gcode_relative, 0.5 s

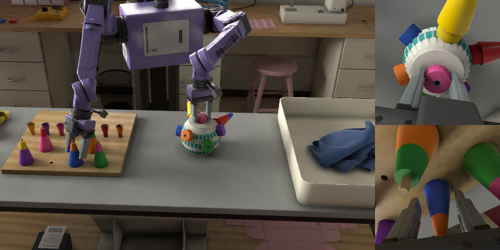R 587 -439 64, 21 -27 -94, 79 62 0, 55. L 601 -2 132, 0 0 -100, -10 100 0, 40. Base. Camera 1866 -440 940, -81 25 -53, 29 96 0

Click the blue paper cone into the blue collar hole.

T1 G91 G1 X0.8 Y-1.5 Z-3.9 A0.0 B0.0 C0.0 S37.2
T2 G91 G1 X0.0 Y0.0 Z0.0 A0.0 B0.0 C0.0 S32.3
